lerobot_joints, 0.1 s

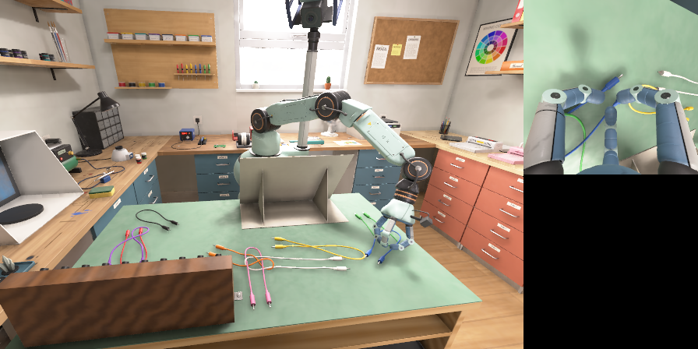R joints -34 65 56 -35 59 167, 605 285 862, 26 -36 -89, -43 -87 23, 20, tips 0 -18 133, 15 9 133, -15 9 133. Torso joints 307. Base. Camera 1142 -177 1339, -92 12 -38, 13 99 1
{"j1.pos": -34.0, "j2.pos": 64.7, "j3.pos": 55.7, "j4.pos": -35.0, "j5.pos": 59.3, "j6.pos": 166.7, "grip.pos": 14, "thumb_x.pos": 0.0, "thumb_y.pos": -17.9, "thumb_z.pos": 132.5, "index_x.pos": 15.4, "index_y.pos": 8.9, "index_z.pos": 132.7, "middle_x.pos": -15.3, "middle_y.pos": 9.0, "middle_z.pos": 132.6, "t1.pos": 307.4, "forward.pos": 0.0, "left.pos": 0.0, "turn_left.pos": 0.0}

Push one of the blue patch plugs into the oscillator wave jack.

{"j1.pos": -33.8, "j2.pos": 64.9, "j3.pos": 55.9, "j4.pos": -35.1, "j5.pos": 58.7, "j6.pos": 166.5, "grip.pos": 14, "thumb_x.pos": 0.0, "thumb_y.pos": -18.0, "thumb_z.pos": 133.1, "index_x.pos": 15.9, "index_y.pos": 8.5, "index_z.pos": 133.1, "middle_x.pos": -15.8, "middle_y.pos": 8.5, "middle_z.pos": 133.1, "t1.pos": 307.4, "forward.pos": 0.0, "left.pos": 0.0, "turn_left.pos": 0.0}
